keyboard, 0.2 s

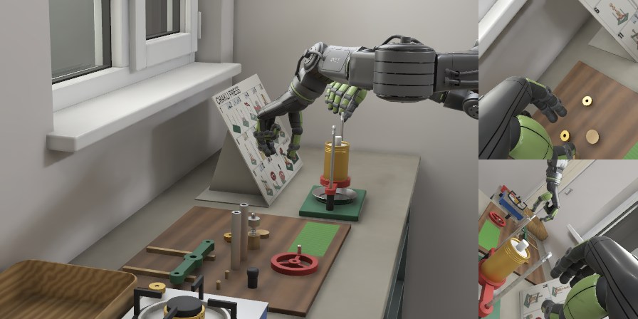R 276 382 1955, -44 81 -40, -36 -56 -74, 30, tips 15 25 124, 21 69 126, 4 69 125, -12 70 122, -28 72 109. L 93 386 1559, 1 100 0, 81 0 -58, 34, tips 15 -22 124, 23 -71 125, 6 -71 125, -10 -40 66, -21 -39 59. Base. Camera 588, 1 25 97, 100 -2 0

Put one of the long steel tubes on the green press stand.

L> a27 f16 s46
